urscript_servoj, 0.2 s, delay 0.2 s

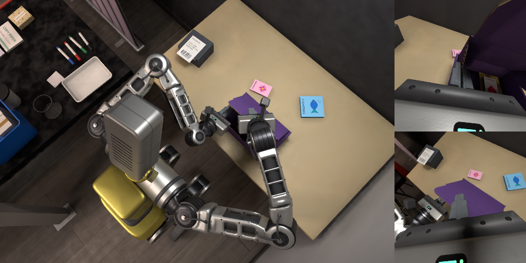R joints 116 58 -78 112 -72 75 14, 437 -147 269, 45 49 -75, 73 -69 -1, 0. L joints 107 1 -104 117 -143 102 120, 443 -54 127, 93 -1 -36, 1 -100 5, 2. Torso joints 241. Base. Camera 95 -302 1264, 16 23 -96, 69 -72 -6
servoj([2.0251, 1.0145, -1.3623, 1.9501, -1.2597, 1.3041, 0.2458]) # right
rq_move(255) # right
servoj([1.8639, 0.0100, -1.8148, 2.0436, -2.4903, 1.7886, 2.0929]) # left
rq_move(250) # left
set_torso([0.241])
set_base([0.000, 0.000, 0.0000])

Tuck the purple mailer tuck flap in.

servoj([1.9974, 0.8924, -1.3762, 2.0102, -1.3048, 1.2138, 0.3241]) # right
servoj([1.8604, 0.0135, -1.8141, 2.0414, -2.4887, 1.7834, 2.0951]) # left
rq_move(255) # left
